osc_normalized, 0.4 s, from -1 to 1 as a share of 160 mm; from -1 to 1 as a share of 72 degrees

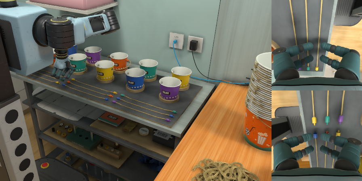R 318 57 46, 0 8 -100, 100 -4 0, 15, tips 19 -16 109, 19 16 109, -19 16 109, -19 -15 109. L 319 276 46, 1 -9 -100, -100 -4 0, 15, tips 19 16 109, 19 -15 109, -19 -16 109, -19 16 109. Base. Camera -575 -930 707, 75 44 -50, 52 -86 1

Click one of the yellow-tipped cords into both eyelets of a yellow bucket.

[-0.002, 0.001, -0.024, 0.001, 0.003, 0.010, 0.72, 0.000, 0.000, 0.000, 0.000, 0.000, 0.000, 0.000, 0.000, 0.000, 0.000, 0.000, 0.000, -0.001, 0.001, -0.023, 0.002, 0.000, -0.010, 0.73, 0.000, 0.000, 0.000, 0.000, 0.000, 0.000, 0.000, 0.000, 0.000, 0.000, 0.000, 0.000, 0.000, 0.000, 0.000]
